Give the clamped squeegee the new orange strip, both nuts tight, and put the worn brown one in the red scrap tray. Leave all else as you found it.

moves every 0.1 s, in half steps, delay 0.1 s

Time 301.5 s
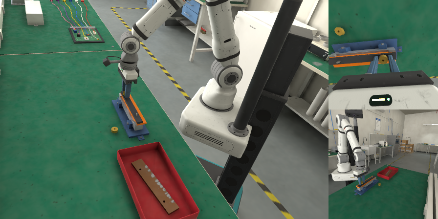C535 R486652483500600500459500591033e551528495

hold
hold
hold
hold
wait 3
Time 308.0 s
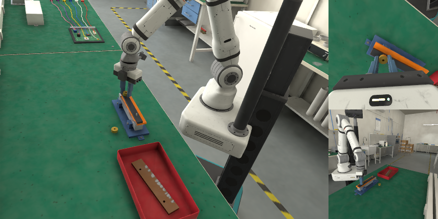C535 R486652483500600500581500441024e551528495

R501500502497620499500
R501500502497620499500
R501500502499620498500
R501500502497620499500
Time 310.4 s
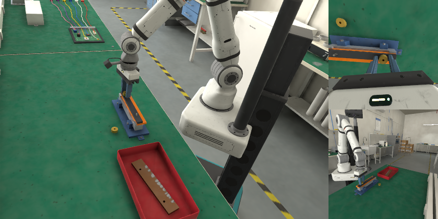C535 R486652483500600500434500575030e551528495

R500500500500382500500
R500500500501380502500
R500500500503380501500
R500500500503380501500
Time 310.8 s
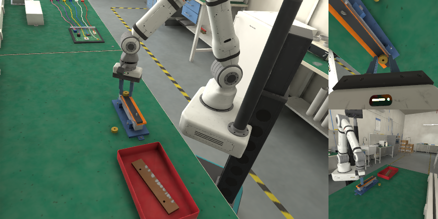C535 R486652483500600500400500502030e551528496

R500500500502382499500
R501500502500382500500
R500500500500380500500
R500500500500380500500
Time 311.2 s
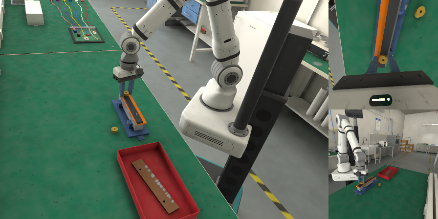C535 R486652483500600500431500427030e551528495

R500500500503380501500
R500498500503382501500
R502498499501382502500
R500500500500382500500
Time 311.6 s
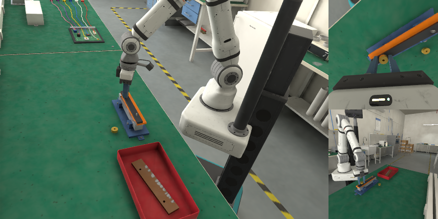C535 R486652483500600500508500400030e551528495

R500500500502380499500
R500500500503380501500
R500500500501380502500
R501500502500382500500
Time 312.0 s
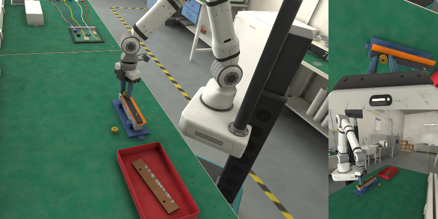C535 R486652483500600500579500439030e551528495

R500500500502382499500
R500500500503380501500
R500498500501380502500
R500498500500380500500
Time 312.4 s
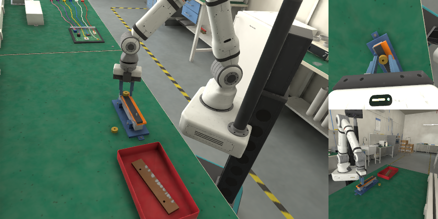C535 R486652483500600500598500518030e550528495

R500500500500382500500
R500500500501382502500
R500500500501380502500
R500500500501388502500
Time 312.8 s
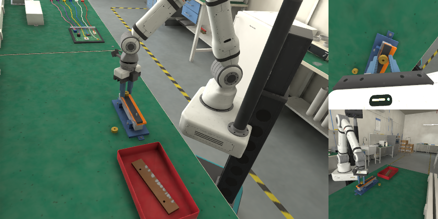C535 R486652483500600500553500585030e551528496

R500500500500428500500
R500500500500470500500
hold
R500500500500500500469
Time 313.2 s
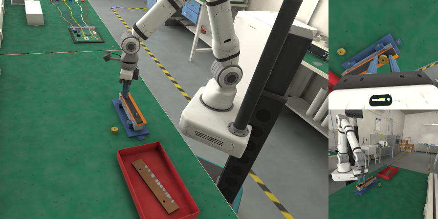C535 R486652483500600500502500600030e551528496

hold
hold
hold
hold
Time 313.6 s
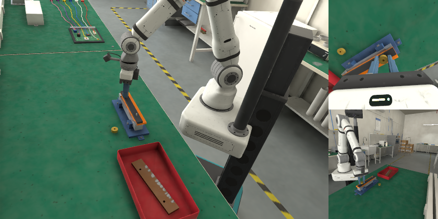C535 R486652483500600499502501600025e551528496

hold
R501498502500546500500
R501498502500594500500
R500498500500618500500
R500498500499620498500
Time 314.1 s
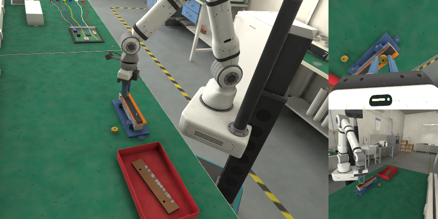C535 R486652483500600500531500595025e551528495

R500498500497620499500
R500498500497620499500
R500500500498620501500
R500500500498620501500
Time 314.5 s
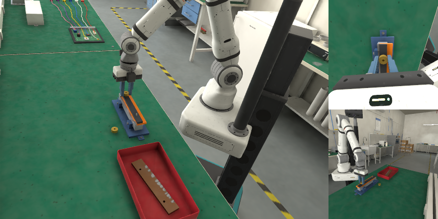C535 R486652483500600500592500540025e550528495

R500498500498618501500
R500498500498618501500
R500498500497620499500
R500498500497620499500
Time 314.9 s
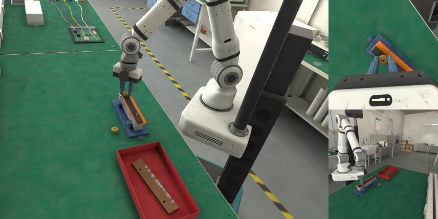C535 R486652483500600500591500459025e551528495

R500500500497620499500
R500500500499620498500
R500500500497620499500
R500498500497618499500
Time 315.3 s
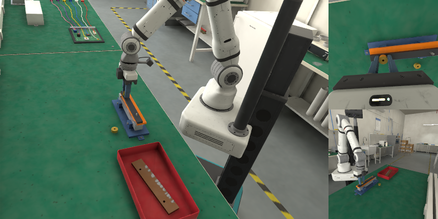C535 R487652483500600500531500405025e550528495

R500498500497618499500
R500500500497620499500
R500500500498620501500
R500500500498620501500
